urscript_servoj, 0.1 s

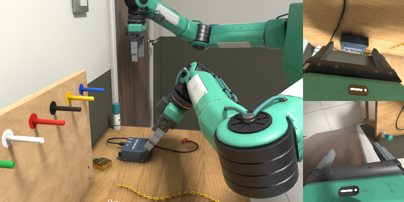R joints 83 29 -60 82 79 -115 49, 667 -188 235, 0 0 -100, 0 100 0, 110. L joints 68 45 -81 127 39 -87 79, 552 159 62, 58 0 -82, 1 100 0, 110. Torso joints 565. Camera 432 904 406, 16 -94 -30, -99 -16 0
servoj([1.4473, 0.5049, -1.0433, 1.4323, 1.3800, -2.0135, 0.8538]) # right
rq_move(0) # right
servoj([1.1834, 0.7911, -1.4141, 2.2170, 0.6737, -1.5180, 1.3821]) # left
rq_move(0) # left
set_torso([0.565])

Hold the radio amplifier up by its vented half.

servoj([1.1847, 0.7908, -1.4129, 2.2178, 0.6758, -1.5199, 1.3820]) # left
